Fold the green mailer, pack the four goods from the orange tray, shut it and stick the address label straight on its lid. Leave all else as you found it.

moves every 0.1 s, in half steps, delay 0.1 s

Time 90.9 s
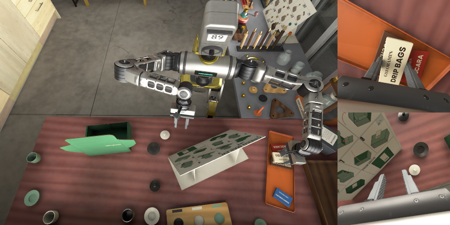C563 R510702332493593463402500518040e447649380 L652745305499600499504501600053e671679375

L518518566502482499500
L510516541503488500500
L503512513501496502512
L500506500
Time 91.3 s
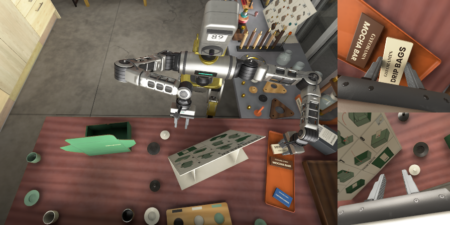C563 R510702332493593463402500518040e447649380 L655748314499600499495501600053e674683384

hold
hold
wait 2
L496472485500506500500
L492448468500514500500
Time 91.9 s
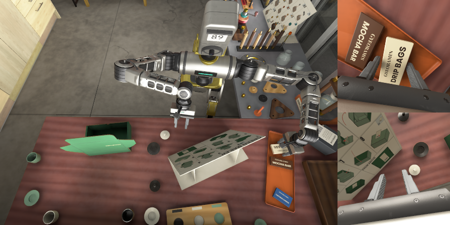C563 R510702332493593463402500518040e447649380 L655747314499600500495500600065e674682383

L485462447500522500500
L481488433500530500497e470470434
L480502426500534497500
L483500429499530498500
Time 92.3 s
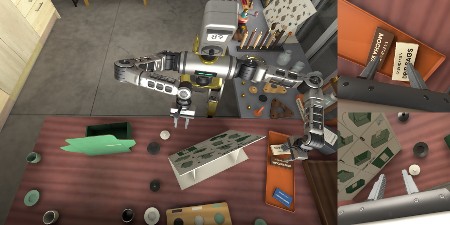C563 R510702332493593463402500518040e447649380 L651741302499600500514500599062e668676369

L487502456500518500500
hold
hold
hold
